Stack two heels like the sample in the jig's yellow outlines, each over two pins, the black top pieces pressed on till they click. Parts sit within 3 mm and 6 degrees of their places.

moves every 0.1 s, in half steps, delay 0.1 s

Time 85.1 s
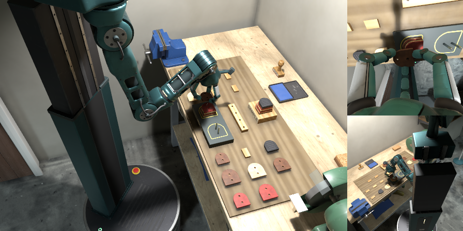C549 R533731472500600501466501406042t500467652i524514651m476514651e472707438

R506524483i478481486m523480485
R503518494i478481487m523480486
R500508500498500500500i478481487m523479486
R500502502i478481487m523479486
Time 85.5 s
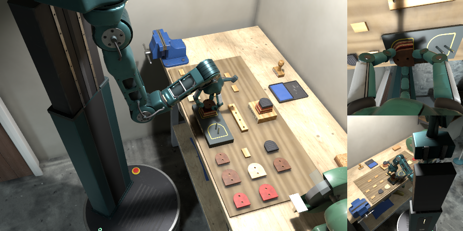C549 R535735468500600501465501406042t500467652i524514651m476514651e471707437

Ri478481487m523479486
Ri479481487m522479486
R500500500t500530486i479480487m522479486
Ri479480487m522479486
R498504498500502500500i479480487m522479486
R497508495500504500500t500523491i483487492m517484491
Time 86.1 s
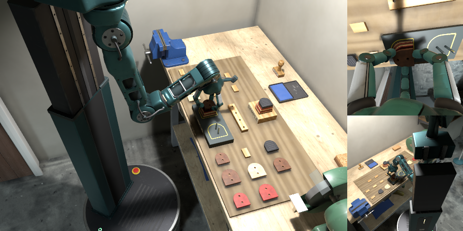C549 R534735468500600500465500406042t500467652i524514651m476514651e471707437

R497514495t500508498i494495498m506494498
R498516498t500499500i501500500m499500500
R500512500t500499500
Rt500499500i501501500m499501500
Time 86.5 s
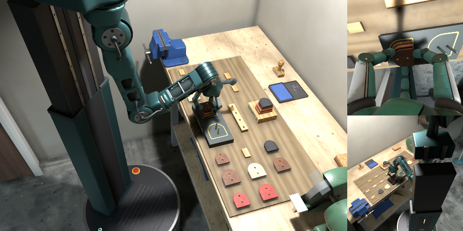C549 R534738468500600500463500407046t500465653i525515651m474515651e469707437

Rt500499500i501501500m498501500
Rt500497500i503502500m497502500
Rt500497499
Rt500499499i504502500m497502500
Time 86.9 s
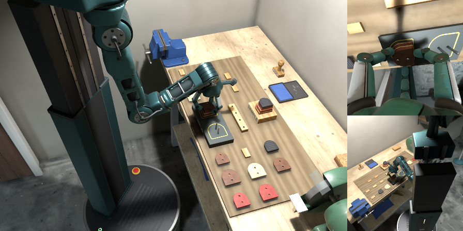C549 R534738468500600500463500407052t500462653i528516651m471517651e469707437

R500494500t500501500i504502501m497502501
R500484500
R497472508i502501501m498501501
R491462523
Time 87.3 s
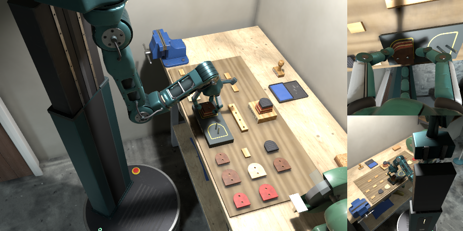C549 R534735468500600500463500407057t500463652i531518652m468518652e470707437

R481464546i501501500
R469480574
R461496593
R458502601
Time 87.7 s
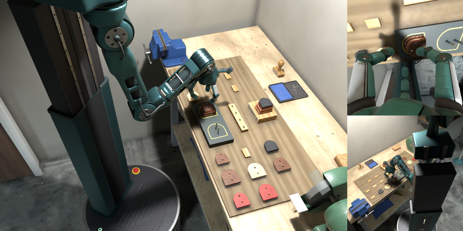C549 R528730482500600500463500407058t500463653i532519652m468518652e471707441

R460502599
R460500599
R460502597
R461508593502502500500
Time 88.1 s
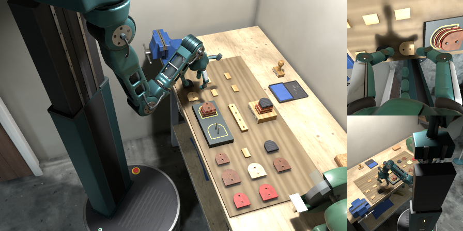C549 R520731502500600499463499407058t500463653i532519652m468518652e472706447

R466520582
R476540559
R485548534
R494542513
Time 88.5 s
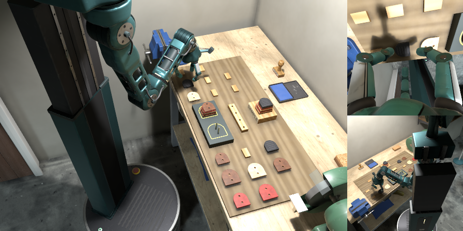C549 R515738515500600499463499407058t500463653i532519652m468518652e471706451

R500524502
R500512498
hold
hold
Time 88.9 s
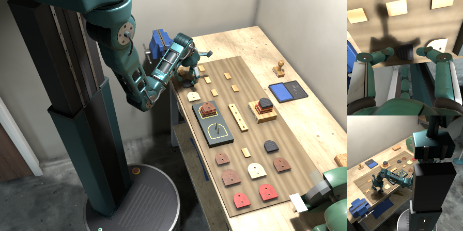C549 R514741515500600500463500407058t500463653i532519652m468518652e470706450

hold
R500514498
R500528498t500503500i498499500m502499500
R500536498t500505500i496498500m504497500
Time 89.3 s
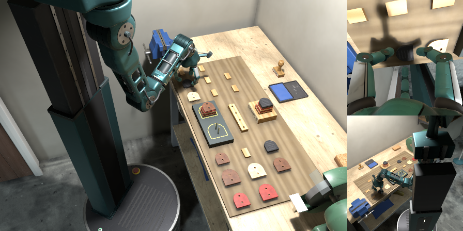C549 R515745515500600500463500407055t500465652i532518652m469518652e469706449

R500532500t500505500
R500520500t500505500i496498500m504498500
Rt500505500i496498500m504498500
Rt500501500i496498500m501500500
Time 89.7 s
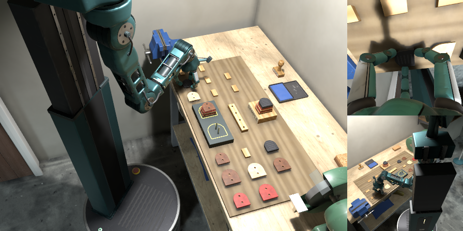C549 R515748515500600500463500407047t500469653i528516653m472516653e469706448

Rt500501500i499499500m502499500
Rt500512496i487492495m514492495
Rt500522491i475486488m526485487
R500488500t500528487i468481481m533481480
R500472500t500528487i470482482
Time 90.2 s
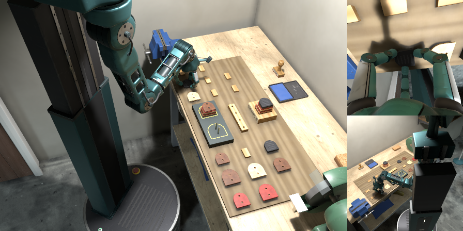C549 R515748515500600500463500407042t500470652i525514652m474515652e469706448

R502444498
R503424490i471483483
R515422468
R527434439498502502500
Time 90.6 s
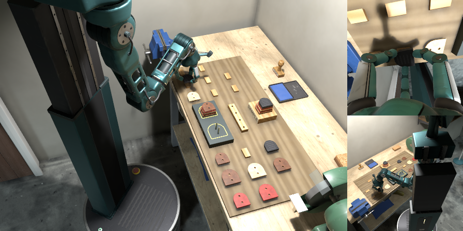C549 R515736514501600500463501407042t500470652i524514651m474515652e471706450

R536460414498504502500
R542484399500506500500
R543500393500506500500m531481481
R545500393498506500500t500528486i472483483m531481481
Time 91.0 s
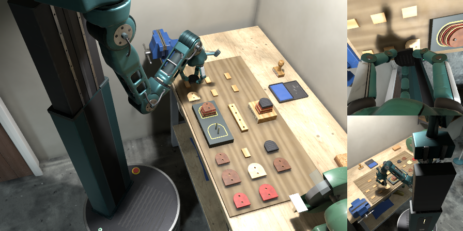C549 R524729493500600501459501409042t500470652i524514651m474515652e471707444

R545500397i472483483m531481481
R544502401498504500500t500527487i472483483m531480482
R536506416500504500500i472483483m531480481
R527510435500504500500i472483483m531480481
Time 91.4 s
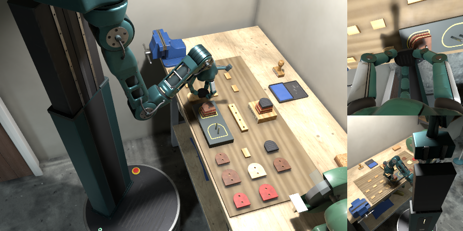C549 R532730474500600501456501410042t500471652i524514651m474515652e472707439

R515518462i472483483m530480481
R506524483i472483483m530480481
R501518496i472483483m530480481
R500508500498500500500i472483484m530480482
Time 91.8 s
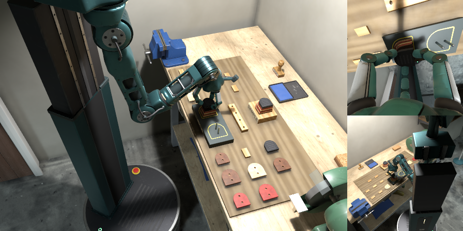C549 R534733468500600501456501410041t500471652i524514651m474515652e470707437

R500502500i472483484m530480482
Ri472482484m530479482
Ri472482484m530479482
Ri472482484m530479482
Ri472482484m530479482
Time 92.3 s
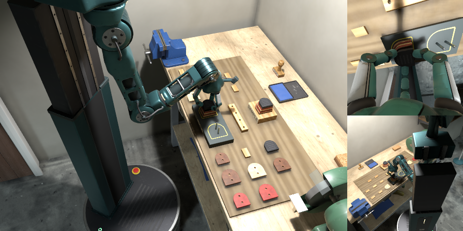C549 R534734468500600500456500410041t500471652i524514651m474515652e470707437

R500500500500498500500i472482484m530479482
R502502500500494500500i472482484m530479482
R502508500500494500500i472482484m530479482
R500512500500496500500i472482484m530479482
R498516498i472482484m530478482
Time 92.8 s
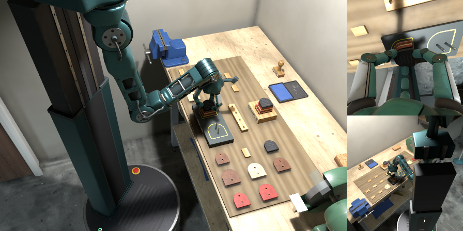C549 R534735468500600500459500409042t500471652i525514651m474515652e470707437

R500518500500498500500i472482484m529478482
R500520500i472482484m529478482
R500524500i472482483m529478482
R500524500i470483482
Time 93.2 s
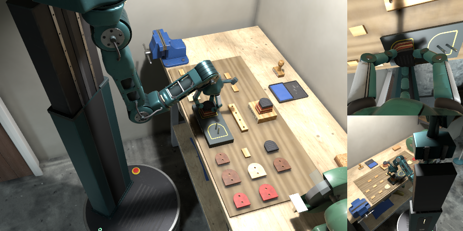C549 R535736468501600500460501409041t500471652i525514651m474515651e470707437

hold
R500514500
R498504502
R500498502
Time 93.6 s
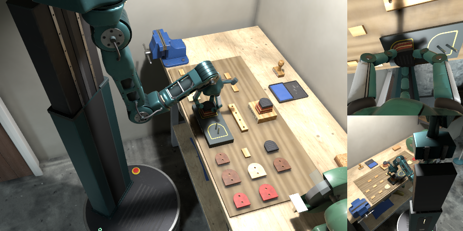C549 R535736468501600500459501409041t500470652i524514651m474515651e470707437

R500492502
R498490502
hold
hold
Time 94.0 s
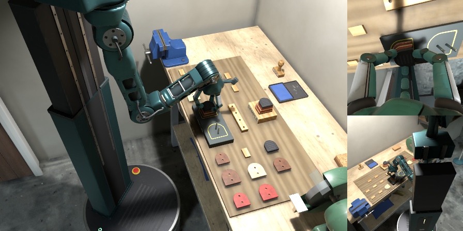C549 R535736468500600500459500409041t500470652i524514651m474515652e470707437

R500496500t500521492i477487488m525486488
R500498502t500507498i492495497m509495497
Rt500499500i501500500m499500500
Rt500499500
R500500500t500498500i501500500m499501500
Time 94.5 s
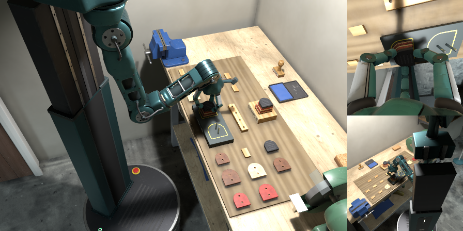C549 R535736468500600500460500409046t500468652i527515652m472516652e470707437

Rt500498500i501500500m499501500
Rt500496500i503502500m497502500
Ri505503500m496502500
hold
R500498500t500498500
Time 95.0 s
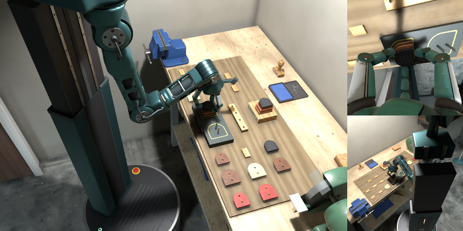C549 R534736468500600500460500409054t500464652i530518652m469518652e470707437

R500488500t500493500i506503500m495503500
R501476496m495503500
R506474469500504500500
R513478435500510500500
